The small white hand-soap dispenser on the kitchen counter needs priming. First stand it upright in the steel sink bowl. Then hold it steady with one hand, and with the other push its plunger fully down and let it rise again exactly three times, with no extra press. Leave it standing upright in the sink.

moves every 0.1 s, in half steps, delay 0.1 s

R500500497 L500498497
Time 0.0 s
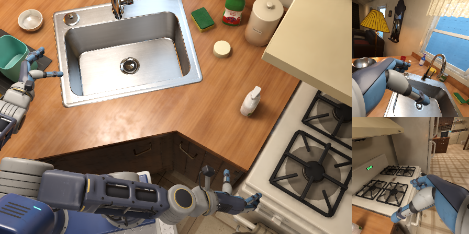C569 R545733291546559566578508438081t513490603i518589604m503590605r489590602e427676281 L410732382570538560564503423080t513510603i518411604m503411605r489410602e397668270

R512504508
R531510523497500503500
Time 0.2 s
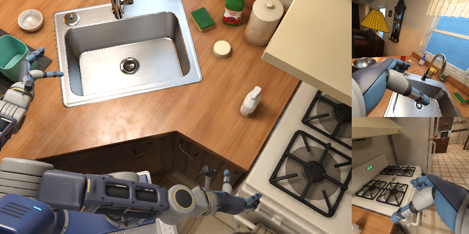C569 R546733292546559566578508438081t513490603i518589604m503590605r489590602e428675280 L410732382570539560564503423080t513510603i518411604m503411605r489410602e397668270

R543514534495500504500 L502498499
R546516537497500503500
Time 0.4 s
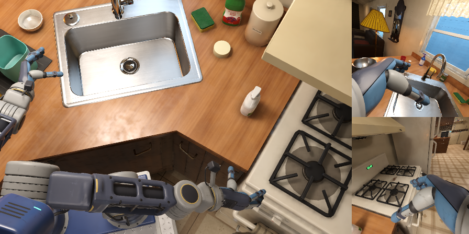C569 R549734295545561565578508438081t513490603i518589604m503590605r489590602e431674279 L410732382570539560564503423080t513510603i518411604m503411605r489410602e397668270

R545518540497500503500
R542520543495500504500
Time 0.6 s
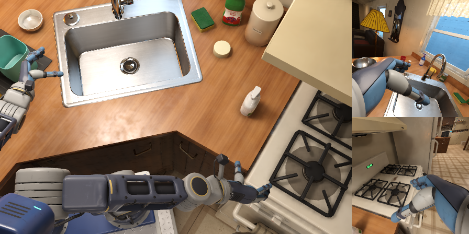C569 R556737300544563564578508438081t513490603i518589604m503590605r489590602e442672273 L410732382570539560564503423080t513510603i518411604m503411605r489410602e397668270

R542520545495498504500
R541520547496498501500
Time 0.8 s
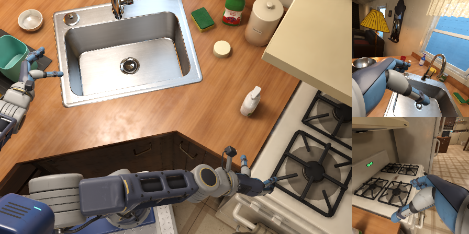C569 R560740305543564563579508439081t513490603i518589604m503590605r489590602e450670272 L410732382570539560564503423080t513510603i518411604m503411605r489410602e397668270

R540526555496498501500
R541534571494498502500
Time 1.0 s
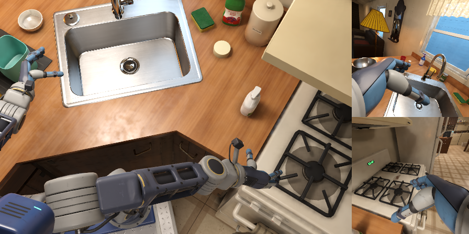C569 R564741310542565563579508439081t513490603i518589604m503590605r489590602e454670272 L410732382570539560564503423080t513510603i518411604m503411605r489410602e397668270

R534538582493496501500
R520542586493494498500
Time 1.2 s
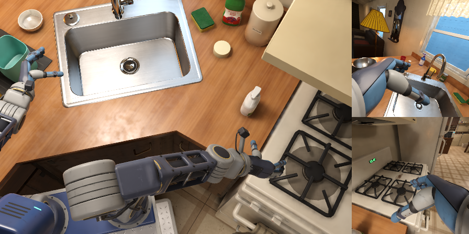C569 R569747320540568561580506440081t513490603i518589604m503590605r489590602e467668282 L410732382570539560564503423080t513510603i518411604m503411605r489410602e397668270

R506544585493494495500
R496548583496494495500
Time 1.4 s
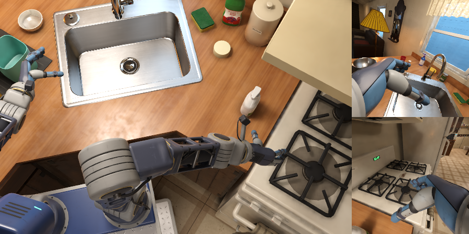C569 R570752330540569560581503442081t513490603i518589604m503590605r489590602e471668292 L410732382570539560564503423080t513510603i518411604m503411605r489410602e397668270

R485556577499492496500
R473562569502492496500
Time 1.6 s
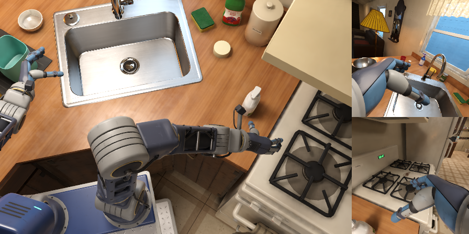C569 R569756337540569560583502444081t513490603i518589604m503590605r489590602e473669298 L410732382570539560564503423080t513510603i518411604m503411605r489410602e397668270

R463566561505492493500
R458570555508494493500
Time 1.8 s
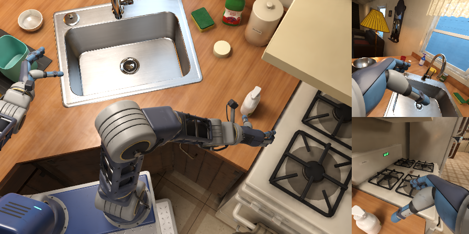C569 R566763345539568562584501446081t513490603i518589604m503590605r489590602e476671307 L410732382570539560564503423080t513510603i518411604m503411605r489410602e397668270

R466572549507494496500
R479572542506496498500
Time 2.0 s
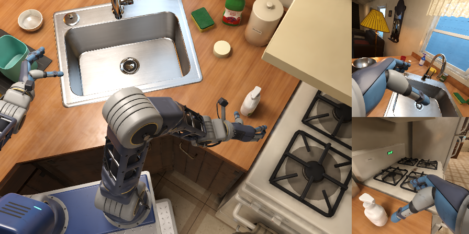C569 R561773352539565565586500449081t513490603i518589604m503590605r489590602e481675320 L410732382570539560564503423080t513510603i518411604m503411605r489410602e397668270

R492564536504498499500
R502548527
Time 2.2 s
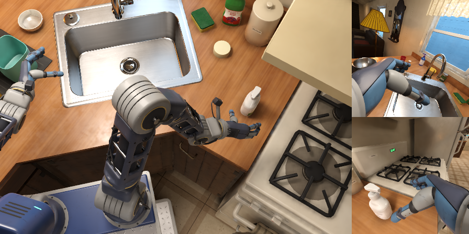C569 R560781357539564567586500449081t513490603i518589604m503590605r489590602e484680329 L410732382570539560564503423080t513510603i518411604m503411605r489410602e397668270

R505528514
R503510503
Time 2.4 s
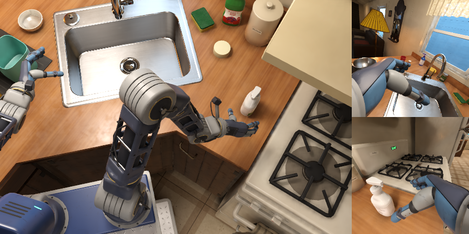C569 R560784358539564567586500450081t513490603i518589604m503590605r489590602e486682331 L410732382570539560564503423080t513510603i518411604m503411605r489410602e397668270

hold
hold
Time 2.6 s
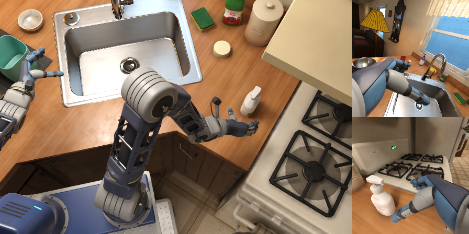C569 R560785359539564567586500450081t513490603i518589604m503590605r489590602e487683333 L410732382570539560564503423080t513510603i518411604m503411605r489410602e397668270

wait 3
R500496497
hold
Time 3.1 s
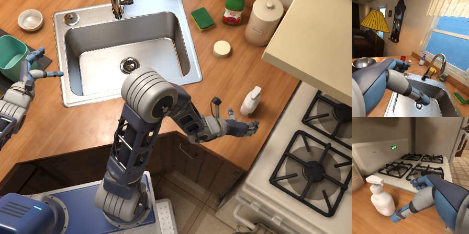C569 R560785359539564567586500450081t513490603i518589604m503590605r489590602e486683333 L410732382570539560564503423080t513510603i518411604m503411605r489410602e397668270

hold
R502500499t500501500i500499500m500499500r500499500
R508512512502498499500t500505501i500495501m500490500r500490500
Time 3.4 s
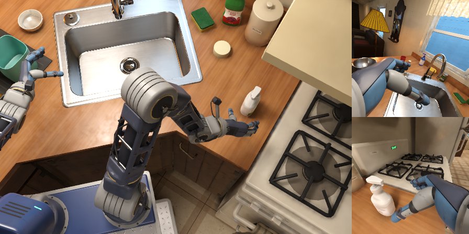C569 R560784359539564567586500450081t513490603i518589604m503590605r489590602e486683333 L410732382570539560564503423080t513510603i518411604m503411605r489410602e397668270

R517526528t500509501i500493501m500495500r500495500
R524534540i500493501m500495500r500496500
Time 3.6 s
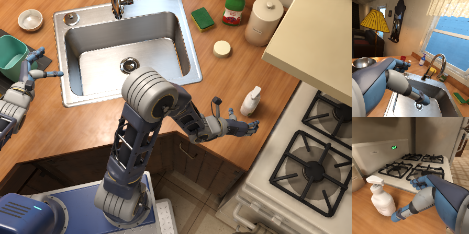C569 R561787361538563567587500450080t513493604i518585605m503584605r490584602e489686337 L410732382570539560564503423080t513510603i518411604m503411605r489410602e397668270

R527534546t500504501i500498501r500497500
R527534546t500514501i500492501m500495500
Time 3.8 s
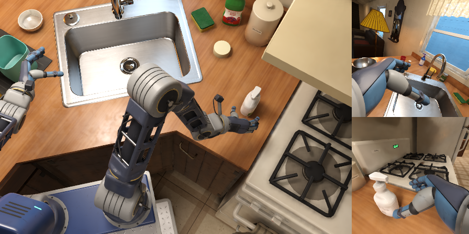C569 R564789364538563567587500450073t513497604i518582605m503583605r490584602e490688339 L410732382570539560564503423080t513510603i518411604m503411605r489410602e397668270

R525532544t500506501i500498500m500499500
R525528544t500515500i500492500m500496500
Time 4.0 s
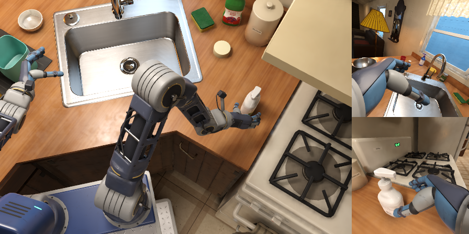C569 R567793370538563567587500450068t513501605i518580606m503581605r490581602e492693344 L410732382570539560564503423080t513510603i518411604m503411605r489410602e397668270

R524526543t500493499i500503499m500499500
R522524537t500492499
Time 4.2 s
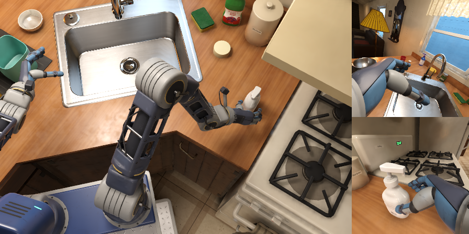C569 R570797376538563567587500450056t513509606i518575606m503579605r490580602e494699349 L410732382570539560564503423080t513510603i518411604m503411605r489410602e397668270

R517518528t500489499
R508508515t500496499
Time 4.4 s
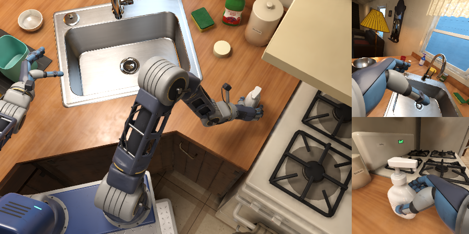C569 R573800380538563567587500450065t513502605i518579606m503579605r490580602e494702352 L410732382570539560564503423080t513510603i518411604m503411605r489410602e397668270

R503502503
hold
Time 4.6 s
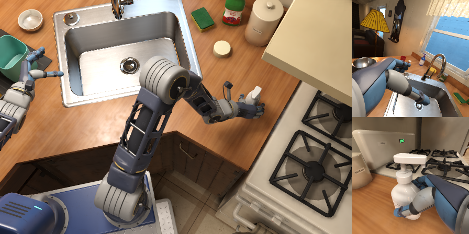C569 R573801381538563567587500450068t512499605i518579605m503579605r490580602e495702352 L410732382570539560564503423080t513510603i518411604m503411605r489410602e397668270

hold
R500496500t500506500i500495500m500495500r500495500
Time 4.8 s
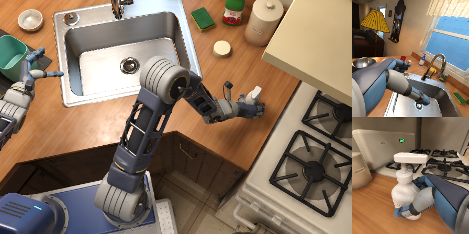C569 R573801381538563567587500450067t513499604i518580605m503579605r490580602e495703352 L410732382570539560564503423080t513510603i518411604m503411605r489410602e397668270

R503496503
Rt500506500m500495500r500495500
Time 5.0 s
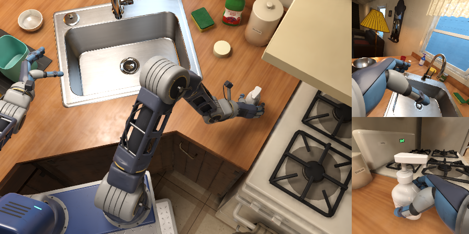C569 R574801382538563567587500450060t513503604i518576605m503575605r490577602e495703352 L410732382570539560564503423080t513510603i518411604m503411605r489410602e397668270

Rt500506500i500496500m500495500r500495500
Rt500505500i500495500m500495500r500495500
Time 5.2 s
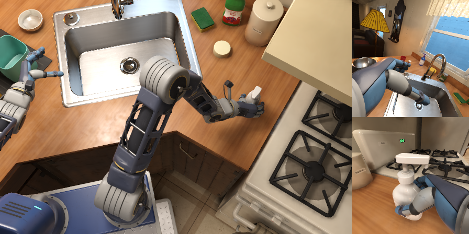C569 R574801382538563567587500450055t513506604i518574605m503573605r490574602e495703353 L410732382570539560564503423080t513510603i518411604m503411605r489410602e397668270

Rt500505500m500495500r500495500
Rt500505500i500495500m500495500r500495500
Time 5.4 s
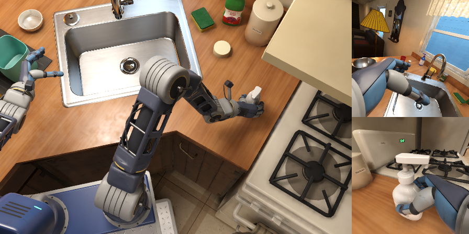C569 R574801382538563567587500450049t513509604i518571605m504570605r490571602e495703353 L410732382570539560564503423080t513510603i518411604m503411605r489410602e397668270

Rt500500501i500495500m500495500r500495500
Rt500499500i500495500m500499500r500495500
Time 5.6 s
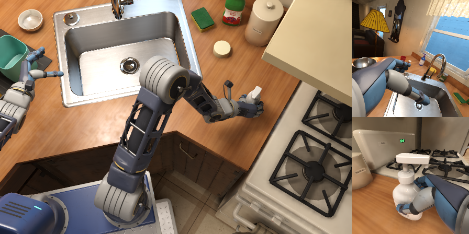C569 R574801382538563567587500450047t513509605i518568605m504568606r490568602e495703353 L410732382570539560564503423080t513510603i518411604m503411605r489410602e397668270

Ri500498500r500495500 Lt515493502i501494498m500497500
Rt500506500m500499500r500496500 Lt540468497i502483491m500486497r499494498
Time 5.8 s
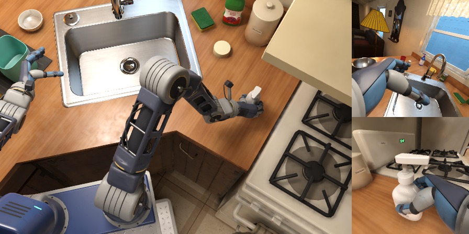C569 R574801382539563567587500450047t513507605i518567605m504567606r490566602e495703352 L410732382570539560564503423080t513510603i518411604m503410605r489410602e397668270

Rt500507500r500499500 Lt550442483i503476485m500477493r498483492
Lt532425466i504474480m500471487r497478488
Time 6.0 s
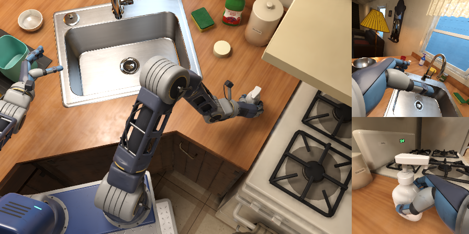C569 R574801382538563567587500450046t513508605i518567605m504567606r490566603e495703352 L410732382570539560564503423074t551484601i519397597m503397603r489403600e397668270

Lt500431462m500478487r497477484
Lt484456474i502492491r498488491
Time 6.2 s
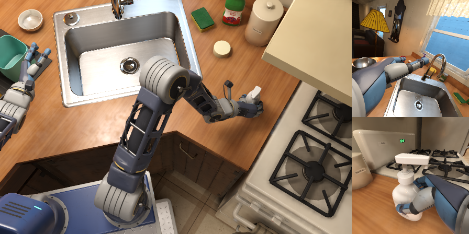C569 R574801382538563567587500450046t513509605i518567605m504567606r489566603e495703353 L410732382570539560564503423041t566435575i522382585m503379594r487387591e397668270

Lt485481489i500499498m500492492r499492492
Lt492496500i497509509m500501501r499497497
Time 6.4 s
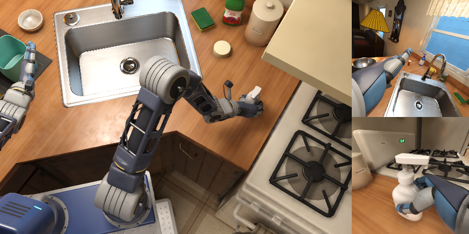C569 R574801382538563567587500450046t513509605i518567605m504567606r489566603e495703353 L410732382570539560564503423026t553417564i522381583m503375589r486382586e397668270

Lt495509507i492534522m500532516r500517511
Lt489522510i493561523m500574507r503561513
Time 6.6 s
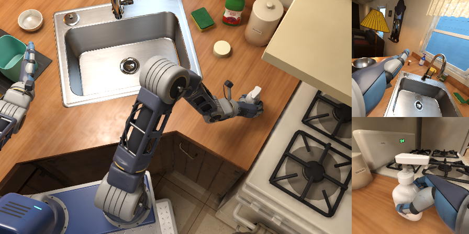C569 R574801382538563567587500450046t513509605i518567605m504567606r489566603e495703353 L410732382570539560564503423023t551417565i521385588m503376590r485381584e397668270

Lt480533507i496567512m502581476r506582485
Lt473536497i499544501m502554460r506563461
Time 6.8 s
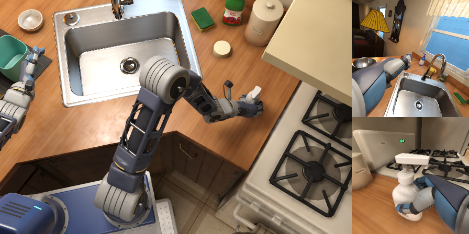C569 R574801382538563567587500450046t513509605i518567605m504567606r489566603e495703353 L410732382570539560564503423000t543429574i514425607m503428604r487421600e397668270

Lt480527495i500521497r503527460
Lt488514494i500505499
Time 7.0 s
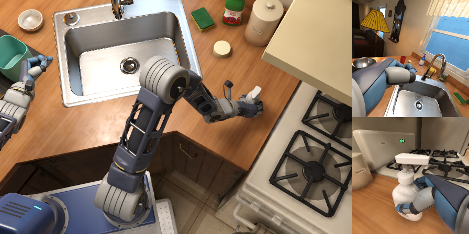C569 R574801382538563567587500450046t513509605i518567605m504567606r489566603e495703353 L410732382570539560564503423000t524455571i514455606m505462568r492466563e397668270

Lt496505497i500503499m500501495r500500493
Rt500511499i500496499m500497499 Lt497503499m500500496
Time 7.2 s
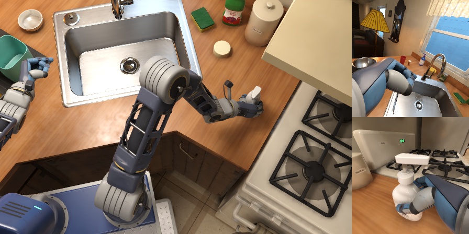C569 R574801382538563567587500450046t513509605i518567605m504567606r489566603e495703353 L410732382570539560564503423000t520460569i514456606m505463566r491466557e397668270

Rt501525495i500488498m500493498r500496499 Lt498503499i500504499
Rt502536489i500481496m500489497r500495499 Li500501500
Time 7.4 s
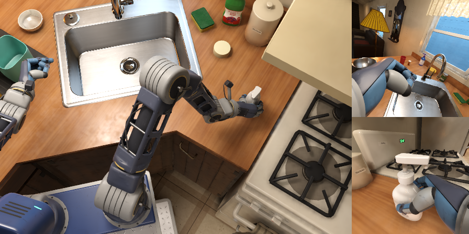C569 R574801382538563567587500450044t513510605i518566605m503567605r489566602e495703352 L410732382570539560564503423000t518462568i514458605m505463562r492466556e397668270

Rt502536489r500494499 Li500502500
R500496497t502536489i499479496m500487497
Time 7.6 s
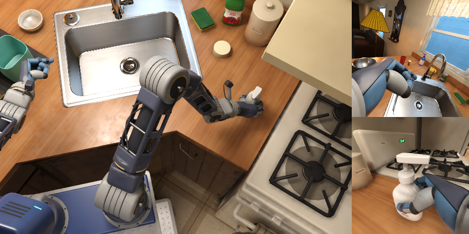C569 R574801382538563567587500450043t513511604i518566605m503567605r489566602e495703353 L410732382570539560564503423000t518463567i514459605m505463562r492466556e397668270

R500486497
R500470497r501494499
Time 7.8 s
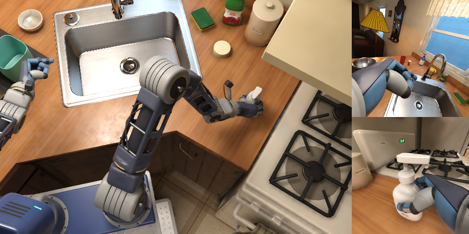C569 R574800382538563567587500450043t513511605i517566605m503566605r489566602e494702352 L410732382570539560564503423000t518463567i514460605m505463562r492466556e397668270

R499452498i500479495
R500446497
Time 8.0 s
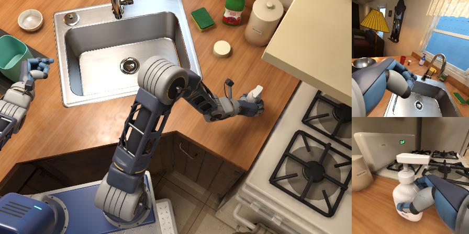C569 R574796382538563567587500450043t513511605i517566605m503566605r489566602e492699350 L410732382570539560564503423000t518463567i514460605m505463562r492466556e397668270

R500462497
hold
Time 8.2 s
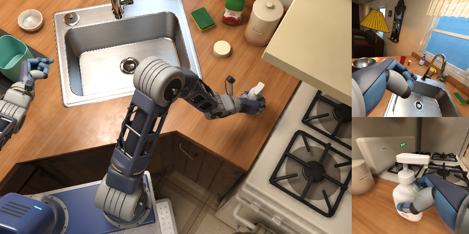C569 R574791382538563567587500450043t513511605i517566605m503566605r489566602e491696348 L410732382570539560564503423000t518463567i514460605m505463562r492466556e397668270

hold
hold
R477492504499490498500
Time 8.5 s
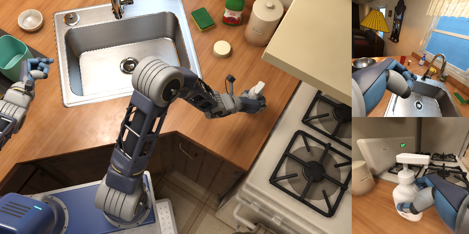C569 R574791382538563567587500450043t513511605i517566605m503566605r489566602e491696348 L410732382570539560564503423000t518463567i514460605m505463562r492466556e397668270

R452488515499480498500
R430486524500474500500
